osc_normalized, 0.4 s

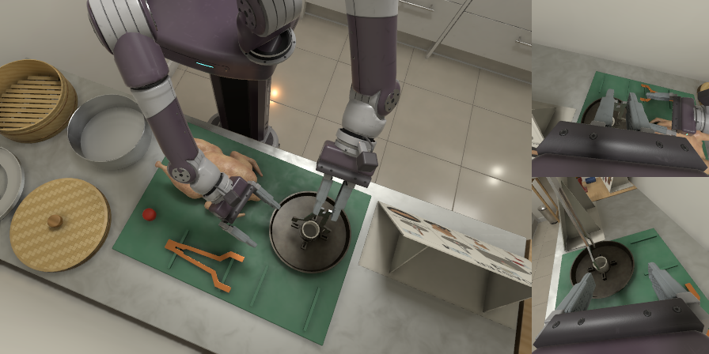R 420 329 149, 14 81 -56, 99 -16 1, 94. L 377 442 298, 77 2 -64, 4 -100 2, 25. Base. Camera 557 376 891, -31 -10 -94, -38 92 2

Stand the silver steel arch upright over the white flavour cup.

[0.003, 0.000, -0.001, 0.000, 0.000, 0.000, -1.00, -0.040, 0.012, -0.230, 0.011, -0.073, -0.072, 0.68, 0.000, 0.000, 0.000]
